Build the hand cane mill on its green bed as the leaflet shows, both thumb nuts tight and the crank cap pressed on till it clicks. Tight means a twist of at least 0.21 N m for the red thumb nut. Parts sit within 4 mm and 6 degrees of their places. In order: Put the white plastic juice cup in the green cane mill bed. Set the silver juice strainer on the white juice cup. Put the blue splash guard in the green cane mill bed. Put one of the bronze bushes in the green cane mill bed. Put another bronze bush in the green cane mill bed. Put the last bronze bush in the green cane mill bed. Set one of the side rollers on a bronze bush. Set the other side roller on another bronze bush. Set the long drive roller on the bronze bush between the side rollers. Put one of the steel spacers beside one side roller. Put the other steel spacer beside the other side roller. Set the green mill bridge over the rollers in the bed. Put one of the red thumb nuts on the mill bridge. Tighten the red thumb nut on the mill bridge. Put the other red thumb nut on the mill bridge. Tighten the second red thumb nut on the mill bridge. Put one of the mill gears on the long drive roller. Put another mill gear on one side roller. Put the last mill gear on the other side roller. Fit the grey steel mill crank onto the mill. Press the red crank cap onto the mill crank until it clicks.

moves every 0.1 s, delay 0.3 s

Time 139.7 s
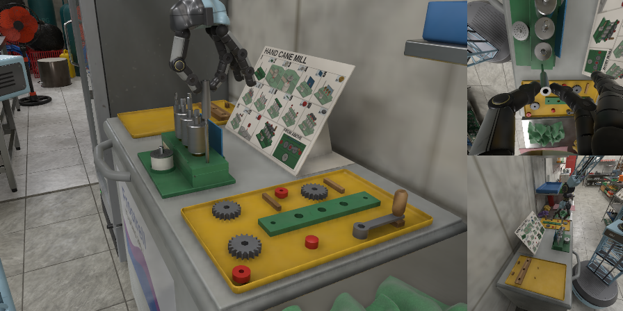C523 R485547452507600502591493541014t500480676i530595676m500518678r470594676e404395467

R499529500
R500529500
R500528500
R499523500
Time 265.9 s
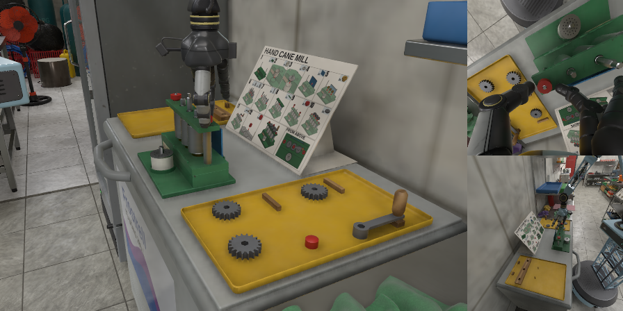C523 R486562453500600500509501600039t500468675i530624657m500530678r470624657e423398436

R499501501501513500500t500502500m500494500
R500502501500526499500t500505498i500499501m500494497
R500502501500539500500t500512495i500495504m500483492r500497503
R500501501500548500500t500519492i500493506m500474488r500493506
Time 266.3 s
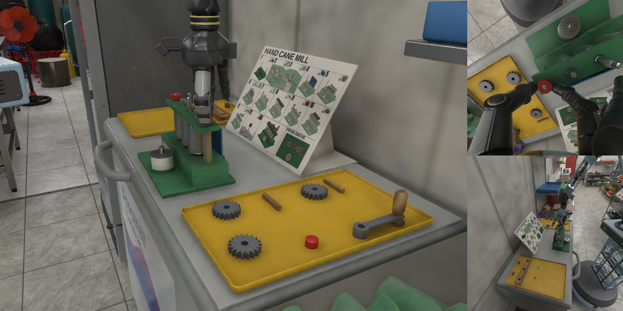C523 R486562453500600500512500599025t500474677i530624657m500522679r470624657e423398437

R500500500500552500500t500521492i500492506m500474488r500491508
R500500501499553500500i500492506r500490508
R500500501499553500500i500492506r500492506
R500500502499553500500i500492505r500494504
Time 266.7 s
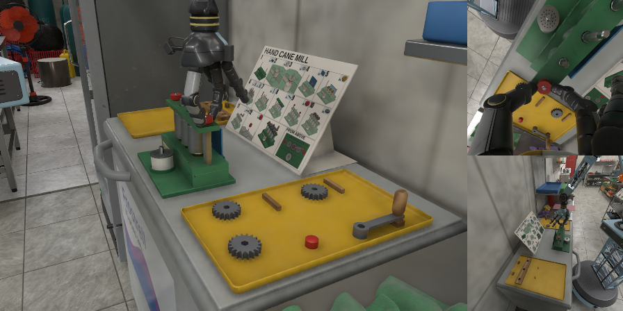C523 R486563453500600501565499576022t500475676i530619661m500520677r470619662e422398444

R500500502500552500500i500492505
R501499502500552500500i500492505r500498501
R501499502499553500500i500492505r500496502
R501500502499553500500i500492504r500495503
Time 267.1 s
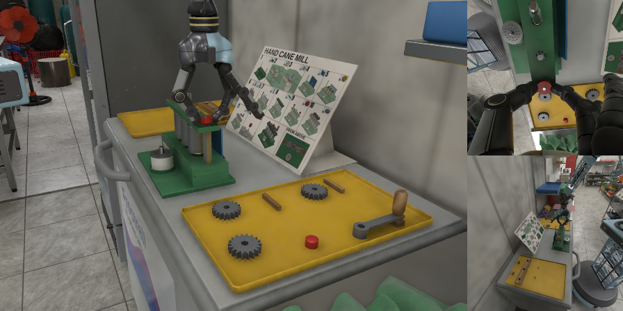C523 R486563452500600500600500508022t500475676i530609668m500520677r470609669e421398453

R501499502499553499500i500492504r500494503
R501499502499553499500i500494503r500495503
R501500501500553500500
R502499501500553500500t500519493r500496502
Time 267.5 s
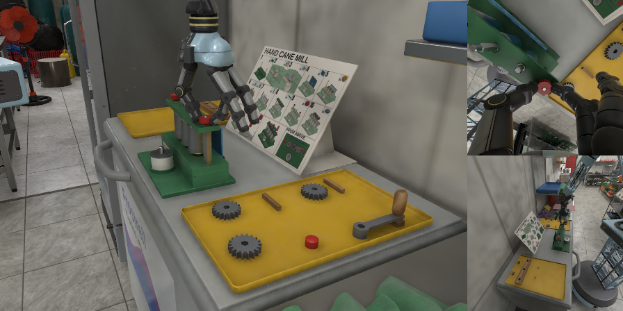C523 R486563452500600500577500437022t500475676i530599674m500520677r470605672e419400462

R502499501499553500500t500518493r500498501
R502499501499553500500
R502499500499553499500r500498500
R502500500499553499500
